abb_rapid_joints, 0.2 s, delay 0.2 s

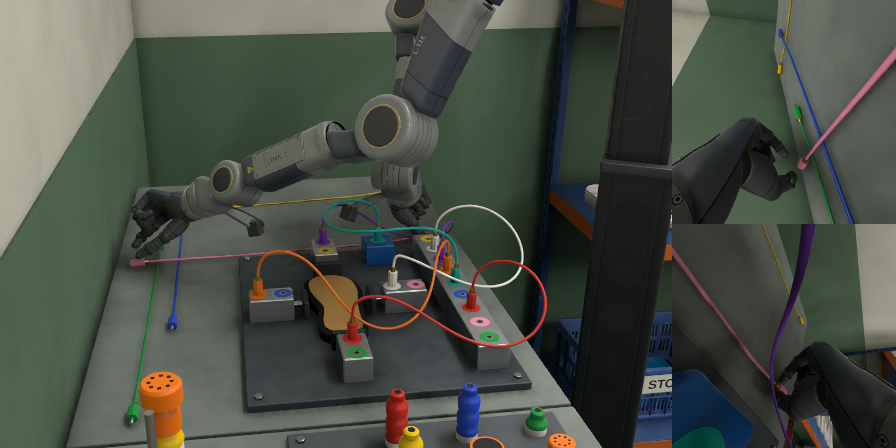R joints -40 55 -120 43 82 -97 140, 252 -8 14, -36 -37 -86, 59 -80 10, 0, tips 13 36 123, 17 58 124, 7 44 68, -10 40 60, -21 41 55. L joints 30 31 -49 39 -5 -1 -26, 664 285 37, 57 48 -66, -71 70 -10, 11, tips 15 -28 124, 15 -66 126, 7 -44 74, -10 -40 66, -21 -39 59. Torso joints 760. Base. Camera -140 1314 593, 36 -85 -38, -92 -39 0
T_ROB_R: MoveAbsJ [-39.6,54.8,-119.7,42.8,82.3,-97.0,139.9], vmax, fine, tool0;
T_ROB_R: g_MoveTo 0.5;
T_ROB_R: Set_thumb [12.8,35.5,123.0];
T_ROB_R: Set_index [16.6,58.2,124.0];
T_ROB_R: Set_middle [6.7,43.8,67.7];
T_ROB_R: Set_ring [-9.5,40.2,60.2];
T_ROB_R: Set_little [-20.8,40.7,54.5];
T_ROB_L: MoveAbsJ [29.7,30.7,-49.3,39.3,-5.4,-1.1,-25.7], vmax, fine, tool0;
T_ROB_L: g_MoveTo 11.5;
T_ROB_L: Set_thumb [14.8,-28.2,124.1];
T_ROB_L: Set_index [15.1,-65.6,125.8];
T_ROB_L: Set_middle [6.6,-43.8,73.9];
T_ROB_L: Set_ring [-10.2,-40.4,65.8];
T_ROB_L: Set_little [-21.2,-39.2,59.2];
Set_torso [760.1];
Set_base [0.0,0.0,0.0];

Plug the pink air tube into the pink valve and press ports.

T_ROB_R: MoveAbsJ [-31.0,57.3,-126.4,52.3,78.3,-94.9,139.2], vmax, fine, tool0;
T_ROB_R: g_MoveTo 0.4;
T_ROB_R: Set_thumb [15.5,40.6,122.2];
T_ROB_R: Set_index [16.6,53.4,123.3];
T_ROB_R: Set_middle [6.7,44.3,63.5];
T_ROB_R: Set_ring [-9.6,40.7,57.6];
T_ROB_R: Set_little [-21.1,41.1,51.8];
T_ROB_L: MoveAbsJ [29.7,30.7,-49.2,39.2,-5.5,-1.0,-25.7], vmax, fine, tool0;
T_ROB_L: g_MoveTo 11.9;
T_ROB_L: Set_thumb [14.8,-28.0,124.1];
T_ROB_L: Set_index [14.9,-65.8,125.3];
T_ROB_L: Set_middle [6.5,-43.8,74.0];
T_ROB_L: Set_ring [-10.4,-40.6,65.2];
T_ROB_L: Set_little [-21.5,-39.3,58.9];
